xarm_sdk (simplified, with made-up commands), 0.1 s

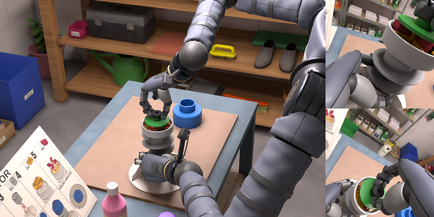R 494 10 224, 1 0 -100, 99 -16 1, 23, tips 14 26 124, 23 64 124, 6 64 125, -10 43 56, -22 42 51. L 491 16 73, 18 -83 -53, -98 -21 0, 59, tips 16 -11 124, 24 -85 125, 7 -85 125, -10 -43 56, -22 -42 51. Base. Camera 17 1151 1040, 31 -78 -54, -94 -35 -4
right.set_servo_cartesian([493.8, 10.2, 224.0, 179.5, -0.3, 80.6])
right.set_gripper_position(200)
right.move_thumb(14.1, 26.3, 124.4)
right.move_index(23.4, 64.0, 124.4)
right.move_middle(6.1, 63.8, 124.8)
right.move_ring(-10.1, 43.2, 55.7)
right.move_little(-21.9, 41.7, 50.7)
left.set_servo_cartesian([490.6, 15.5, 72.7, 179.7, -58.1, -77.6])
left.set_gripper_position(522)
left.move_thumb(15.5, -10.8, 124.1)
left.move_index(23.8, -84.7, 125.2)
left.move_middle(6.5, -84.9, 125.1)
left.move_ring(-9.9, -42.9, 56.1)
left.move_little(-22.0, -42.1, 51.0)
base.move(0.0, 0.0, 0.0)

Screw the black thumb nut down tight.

right.set_servo_cartesian([494.7, 9.1, 223.8, 180.0, 0.1, 99.1])
right.set_gripper_position(241)
right.move_thumb(14.1, 24.3, 124.4)
right.move_index(23.4, 68.0, 124.4)
right.move_middle(6.1, 67.8, 124.8)
right.move_ring(-10.2, 43.5, 55.5)
right.move_little(-21.5, 41.7, 50.6)
left.set_servo_cartesian([490.4, 15.1, 71.8, 179.5, -58.0, -77.5])
left.set_gripper_position(389)
left.move_thumb(15.7, -42.7, 117.4)
left.move_index(22.2, -67.6, 123.3)
left.move_middle(5.4, -67.6, 121.3)
left.move_ring(-10.0, -43.2, 56.1)
left.move_little(-21.5, -41.7, 51.3)
base.move(0.1, 0.0, 0.0)
